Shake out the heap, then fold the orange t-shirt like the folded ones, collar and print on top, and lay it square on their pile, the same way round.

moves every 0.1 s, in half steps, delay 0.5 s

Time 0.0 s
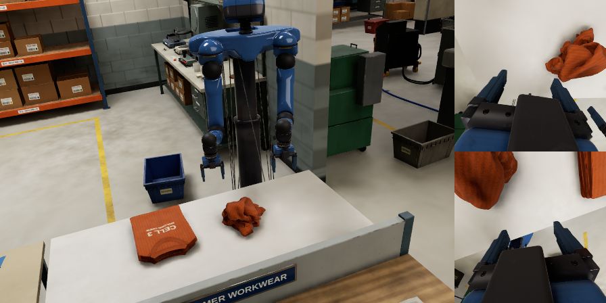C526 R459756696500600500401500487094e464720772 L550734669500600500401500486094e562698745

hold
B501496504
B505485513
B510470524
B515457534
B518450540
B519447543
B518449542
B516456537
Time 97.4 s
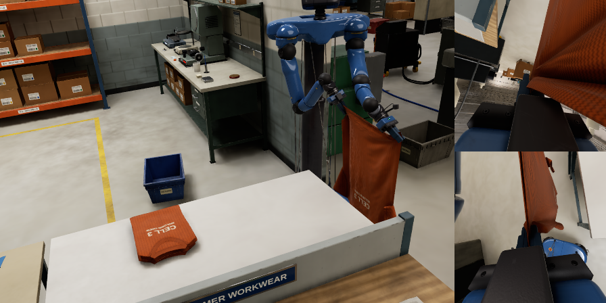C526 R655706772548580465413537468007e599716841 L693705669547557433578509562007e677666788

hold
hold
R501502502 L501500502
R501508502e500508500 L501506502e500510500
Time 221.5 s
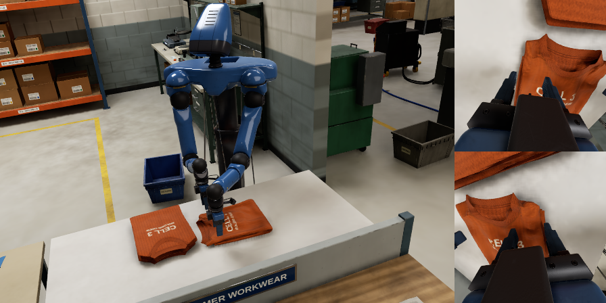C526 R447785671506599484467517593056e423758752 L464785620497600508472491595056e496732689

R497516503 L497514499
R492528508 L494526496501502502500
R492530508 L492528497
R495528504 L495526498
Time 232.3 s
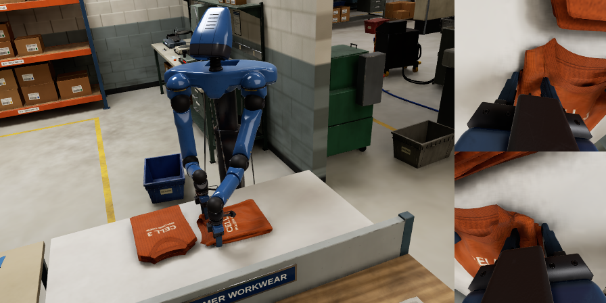C526 R446800673506599485467516593042e421760756 L462800620496599510474489596042e495730686

R499504498503500501490 L503508501499500498490
R501506497 L501508502
R501506497502500499490 L501510502497500499490
R500506496502500499490 L501510502497498499490
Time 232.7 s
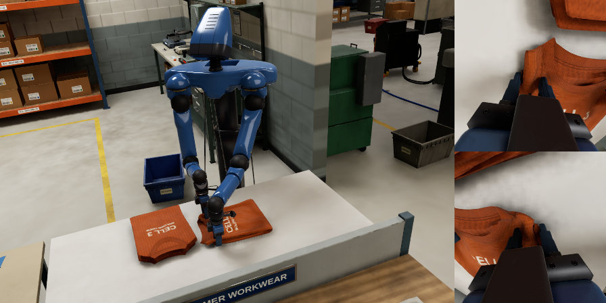C526 R446800673506599485467516593039e421760756 L462800620495599510474489596039e495730687

R500508496503500501490 L500510504499498498490
R502508495503500501490 L500512504499500498490
R502510495503500501493 L500512504500500500491
R501510493503500501494 L499514507500500500493
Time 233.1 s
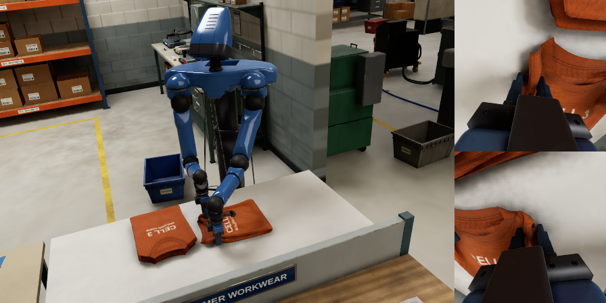C526 R446800672506599484467517593023e421760756 L462800621496599511474489596027e495731687

R501512493 L500514509499500498494
R502512490 L498514510
R502512490 L498516510
R501512493 L499516507
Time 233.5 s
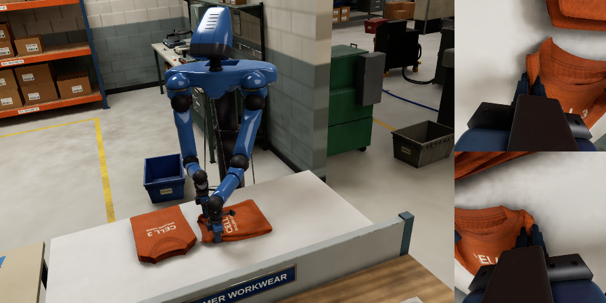C526 R446800670506599484467517593008e422760754 L462800622496599510474489596012e495732688

hold
hold
hold
hold
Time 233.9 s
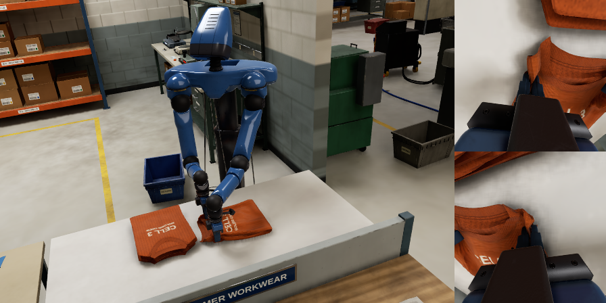C526 R447800669506599484467516593007e422760752 L461800623496600509474490596008e495734690

R499508498 L500512504
R499496498e501484502 L500498504e502488505
R499476498e500466500 L502480504e502470504
R500460500e500456500 L501462502e503460501
R501452502e500458500 L501452502e503460501
R501454502e500458500 L501452502e502460499
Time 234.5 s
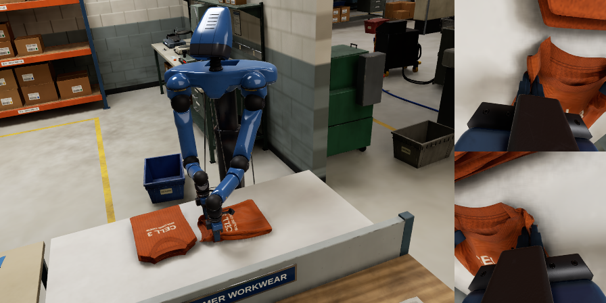C526 R447800668506599485467516593007e422759752 L461799624497600509474490596008e495735691

R501458502e500458500 L500458500e500460500
R500462500e500460500 L499462498e500460500
R500474500e499462503 L499474498e500460500
Re499478503 L500490500e500476500
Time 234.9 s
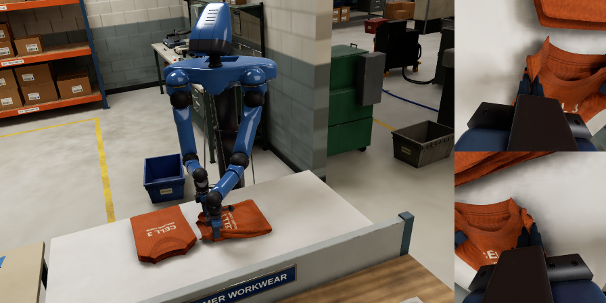C526 R447792668505599485467516593007e422751752 L461792624497599510474489596007e495727691

hold
hold
hold
hold
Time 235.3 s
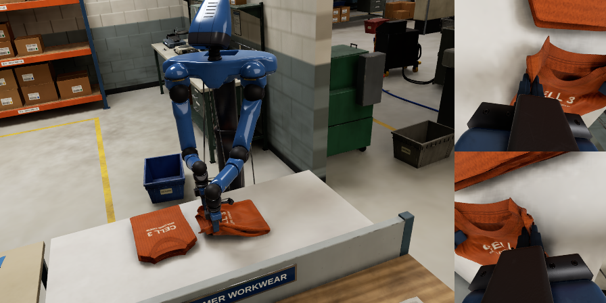C526 R447784668505599485467516593007e422743752 L461784624497599510473490596007e495718691

hold
hold
hold
hold
hold
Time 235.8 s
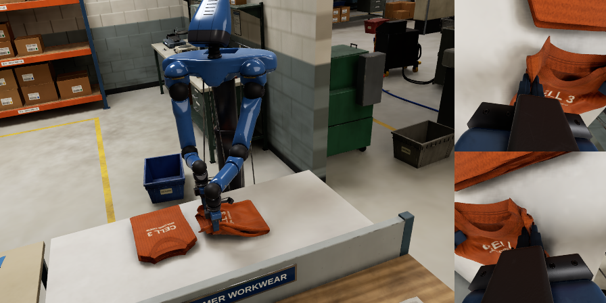C526 R447784668505599485467516593007e422742752 L461784624497599510473490596007e495718691

R500494500 L500494500
R500482500e500482500 L500480500e500482500
R500466500e500464500 L500466500e500466500
R501452502e500458500 L501454502e501458502
R499448503e499458498 L501448502e501462502
R501454502e499460498 L500452500e500460500
R500462500e500460500 L500460500e500460500
R500462500e500460500 L500462500e500460500
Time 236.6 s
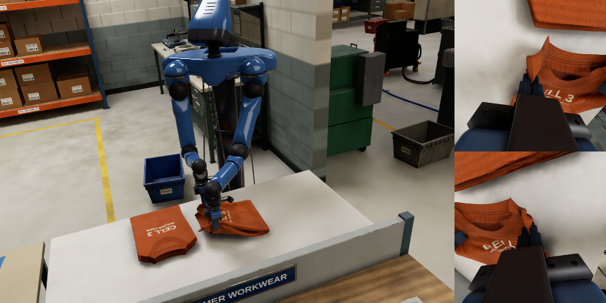C526 R447780668505599485467516593007e422738752 L461780624496599510473490596007e495714691

R500460500e500460500 L500462500e500460500
R500460500e500460500 L500460500e500460500
R501462502e500460500 L501460502e500462500
R501470502e499460503 L501468502e500460500
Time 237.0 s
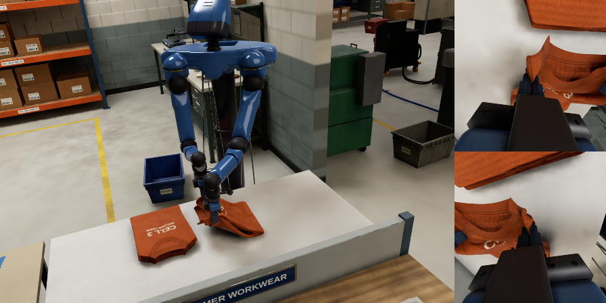C526 R447770668505599485467516593007e423729752 L461770624496599510473490596007e495705691

R499484503e499472503 L501484502e500470500
L500496500
hold
hold
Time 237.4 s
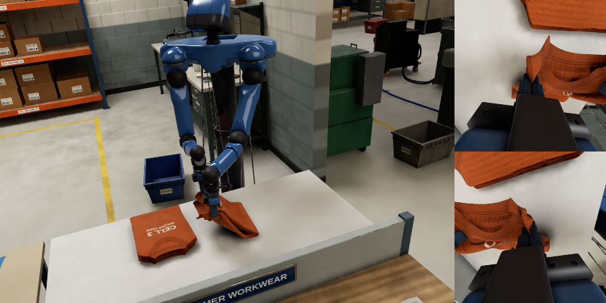C526 R447761668505599485467516593007e423721752 L461761624496599510473490596007e495696691

hold
hold
hold
hold
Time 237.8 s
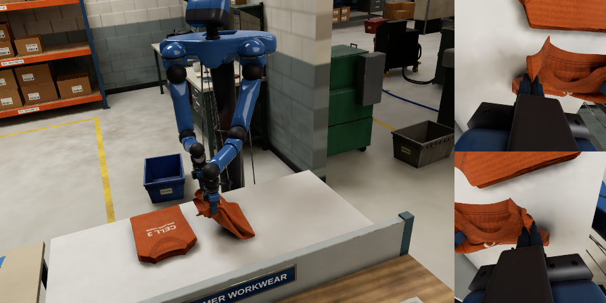C526 R447759669505599485467516593007e422717752 L461759624497599510473489596007e495692691

R500498500
L500498500
R499490498498498505500 L500490500499498507500
R497478499495498513500 L501478502496494515500
R496470502495498518500 L503470503495490518500
R496468502493498518500 L503468503495488518500
R496468500493498518500 L503468501495490519500
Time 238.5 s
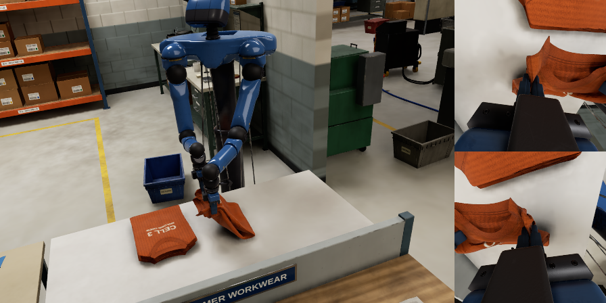C526 R447759668505599485467516593007e422717752 L461759624497599510473490596007e495693691

R494470501495500519500 L502470504495490519500
R493468499495500519500 L503470503495490519500
R493466499493498518500 L505468502495490519500
R494466501493498518500 L505464502495490518500
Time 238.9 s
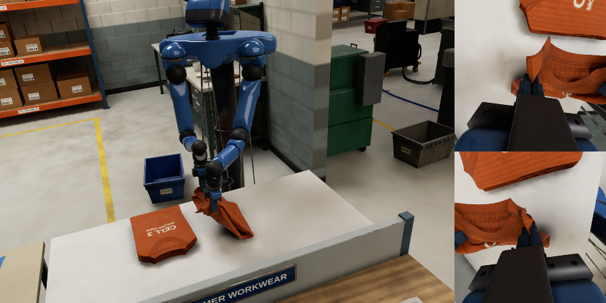C526 R446754668496598482464516592007e424717752 L461754624486599506469489595007e500698696

R494466501493498518500 L506464504495488518500
R494464501492494517500 L506464504495486518500
R494464501493490514500 L509464505493484514500
R493462499493486514500 L510462507492482512500
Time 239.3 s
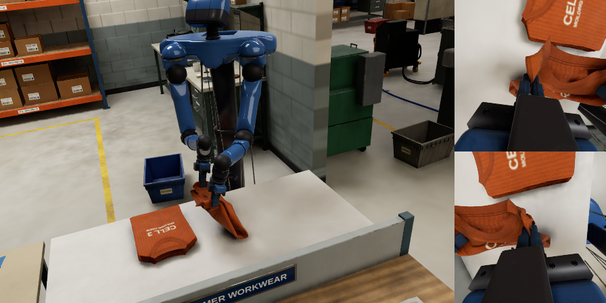C526 R445748668482596477461514591007e426716751 L462748625471596501464488592007e505703700

R490460498492484512500 L510460509492482512500
R488460499492486512500 L511460510492482512500
R488458497492486512500 L512460512492482512500
R488458497492486512500 L513458514492482512500
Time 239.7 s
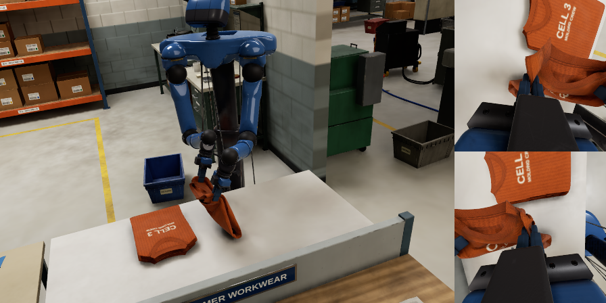C526 R444740668471591471456515589007e428716751 L464740625459591493457487589007e509707705

R488460497492486512500 L513460514494482511500
R488462499492486512500 L514464516494482511500
R487464499492486512500 L512466517492482512500
R487468499491484510500 L512466517491480510500
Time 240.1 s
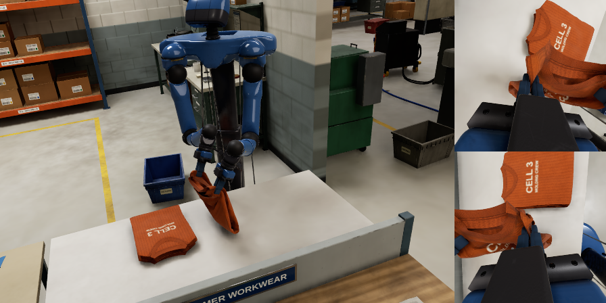C526 R441731667466586462446515583007e428717753 L466731627452586481446488583007e512710711

R489470500492482508500 L511468519492480508500
R489470500492482508500 L510470524492478506500
R487470501492482506500 L509470526493478505500
R486472502492482506500 L510472528493480505500
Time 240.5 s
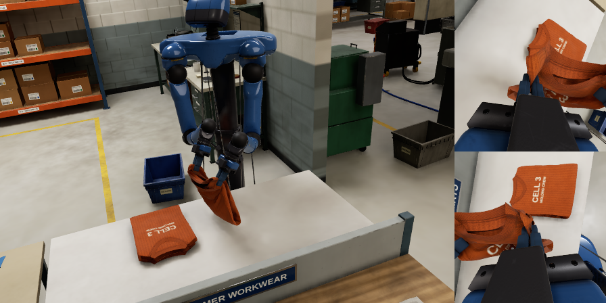C526 R439723666463580453436514575007e427717754 L469723631448580470436487576007e515714718

R486472502492482506500 L509474531492480506500
R488474503493480505500 L507476532492478506500
R489476505493480505500 L507476532493478505500
R488480503492482506500 L507478530493478505500
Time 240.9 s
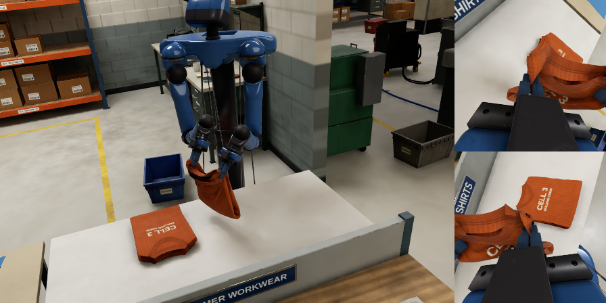C526 R436716666465575444425514565007e425718757 L471716635449575457425487565007e516716727

R490484502492482506500 L506484528493478505500
R493486503493484505500 L504488524493482505500
R493488503495488502500 L502488523495486502500
R493488503495488502500 L502490523495486502500
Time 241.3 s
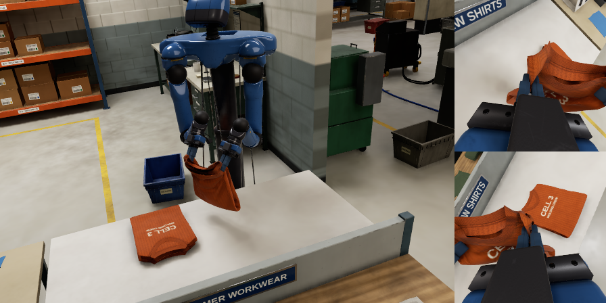C526 R433710667471570435416515553007e422719762 L473710642454570445416487553007e517719736

R493490505495488502500 L503490523495488502500
R493490505495490502500 L503492523496488502500
R493490505495490502500 L502492523496488502500
R495492504496490502500 L502492523495488502500
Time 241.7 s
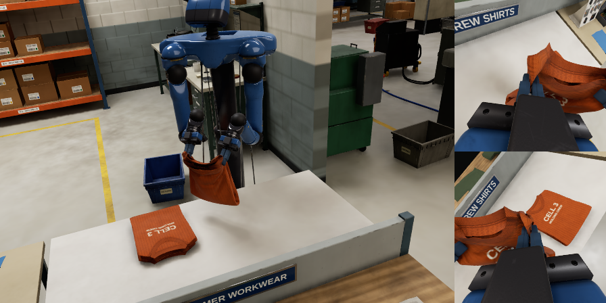C526 R431707667477566428410514541007e420719766 L474707648461565435410486541007e519720744

R495494502496490500500 L503492523494488501500
R495494502495490502500 L503492521496486500500
R497494503495488502500 L500496520496486502500
R498494505495488502500 L499496518495488502500
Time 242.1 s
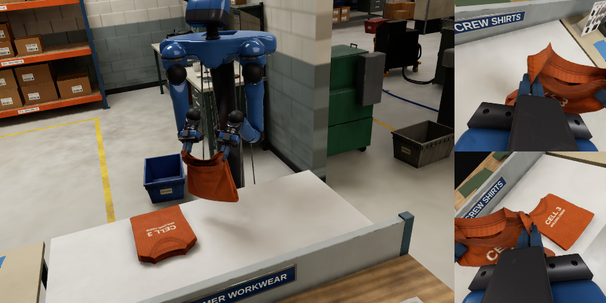C526 R430705668483562424407514533007e418720770 L475705653466562430407487533007e521720750

R498496505495490502500 L499496518495488502500
R499498503496494500500 L499496513496492502500
hold
R500498500500498500500 L500500500
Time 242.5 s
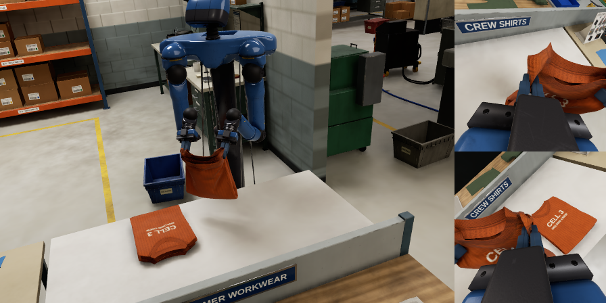C526 R429703669488560421404514525007e416720774 L475703658473559424404487524007e524720755

hold
hold
hold
hold
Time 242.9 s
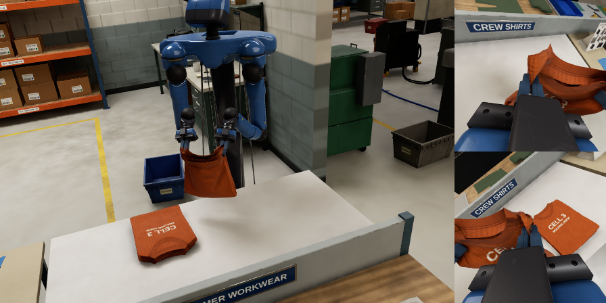C526 R428703669493557418403514518007e415720777 L475703661477556421403486518007e526720757

hold
hold
R500500500 L500500500500498500500
hold
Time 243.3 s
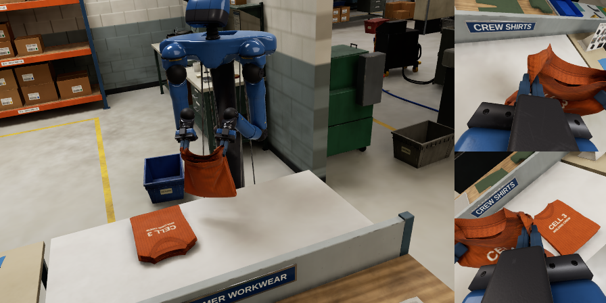C526 R428703669493557418403514518007e415720777 L475703661477557421403486519007e526720757

hold
hold
hold
hold
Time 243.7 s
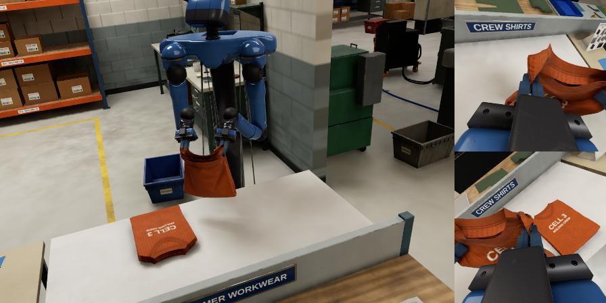C526 R428703669493557418403514518007e415720777 L475703661477556421403486518007e526720757

hold
hold
hold
hold
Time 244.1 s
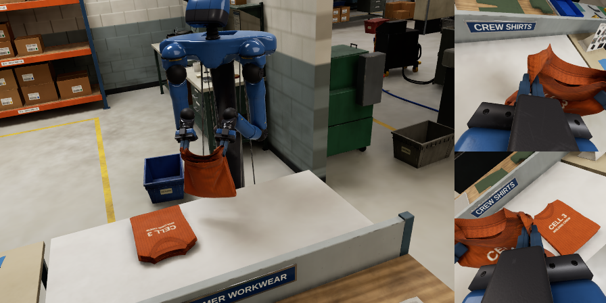C526 R428703669493557418403514518007e415720777 L475703661477557421403486518007e526720757

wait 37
B500496502
B500491505
B499486508
B499481511
B499476515
B500470518
L498498501 B500466520
B499462523
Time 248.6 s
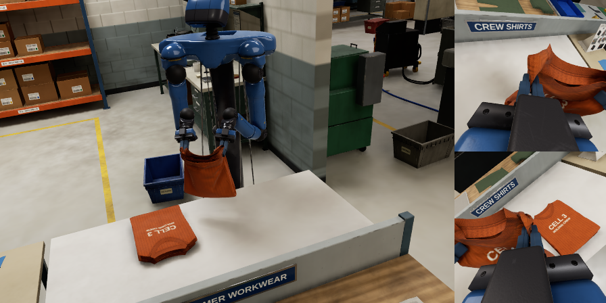C526 R427703669494557418402514517007e412720777 L474703661478557420402486517007e523720759

B499459525
B499455528
B500451529
B500448531
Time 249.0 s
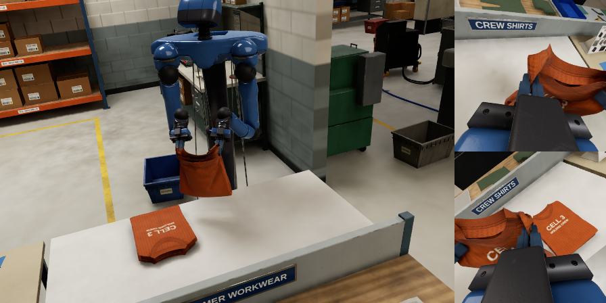C526 R420703670498557418402514511007e400720777 L468703665483556419402486512007e512720764

B500446533
B499445534
B499443534
B499442535
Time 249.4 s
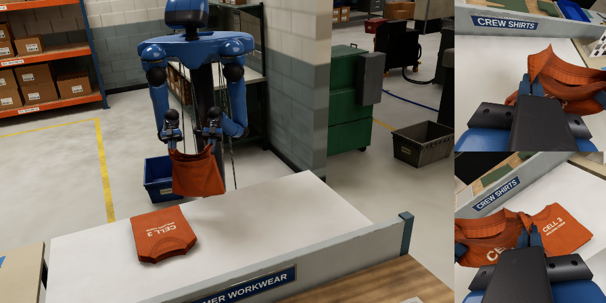C526 R411703671505557418401514503007e382720775 L458703669489556418401486503007e494720772

B500442535
B500442535
B500443535
B499444534
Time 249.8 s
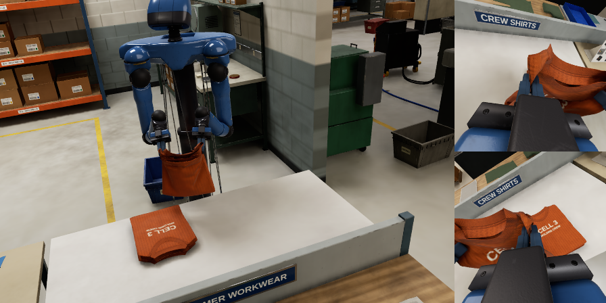C526 R398703670514557419401514493007e359720771 L446703673498557418401486493007e471720779

B499446533
B499448531
B500451530
B500454528
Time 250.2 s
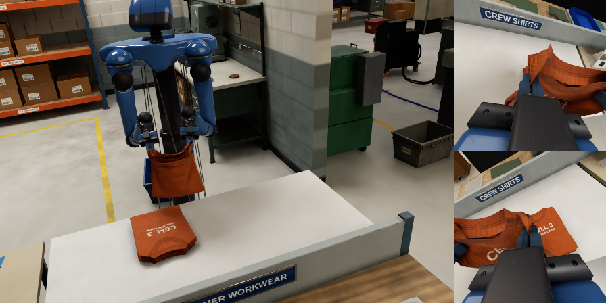C526 R385703668523557421403514482007e335720763 L432703676507556418403486482007e446720784

B499457526
B499461523
B499465521
B499470518
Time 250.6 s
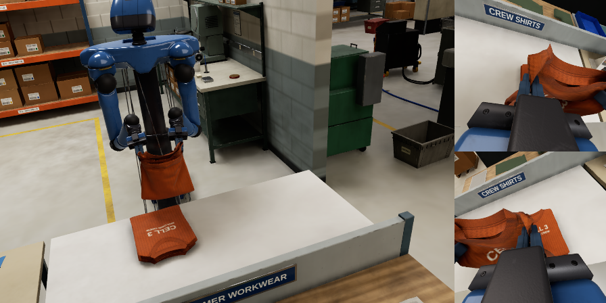C526 R374703664530557424405514473007e315720755 L420703678515556419405486473007e423720786

B499475516
B500480513
B500485509
B500490505
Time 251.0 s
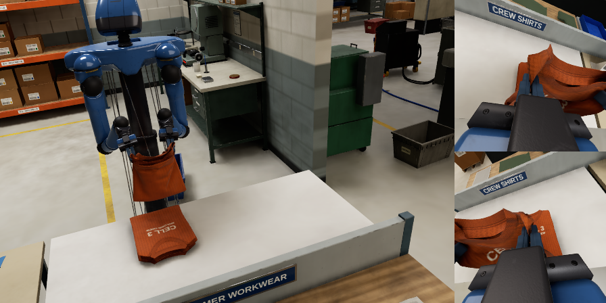C526 R366703661536557426407514466007e300720747 L410703677521557420407486466007e406720786

B500496503
hold
hold
hold
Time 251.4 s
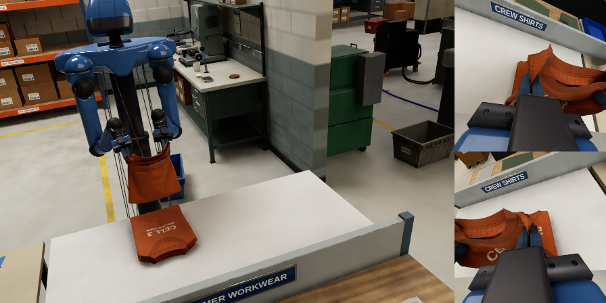C526 R362703659539557428409514462007e293720743 L406703677524556421408486462007e397720786

hold
hold
hold
hold
